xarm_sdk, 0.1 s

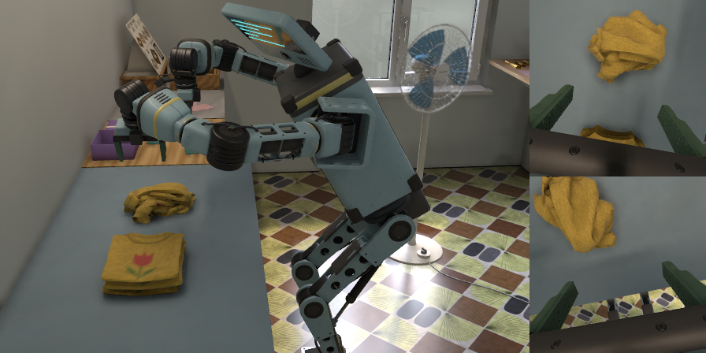R 498 -35 255, 0 0 -100, 0 -100 0, 110. L 614 182 231, -1 -32 -95, -100 4 -1, 110. Base. Camera 349 1770 853, -5 -92 -40, -100 5 0
right.set_servo_cartesian([497.6, -34.5, 254.8, 180.0, 0.0, 0.0])
right.set_gripper_position(850)
left.set_servo_cartesian([614.3, 181.5, 231.2, -179.7, -18.5, -92.1])
left.set_gripper_position(850)
base.move(0.0, 0.0, 0.0)

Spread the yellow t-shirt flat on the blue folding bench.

right.set_servo_cartesian([497.5, -34.5, 254.6, 180.0, 0.0, 0.0])
left.set_servo_cartesian([618.1, 164.0, 227.5, -180.4, -12.4, -91.9])
base.move(0.0, -0.1, 0.0)
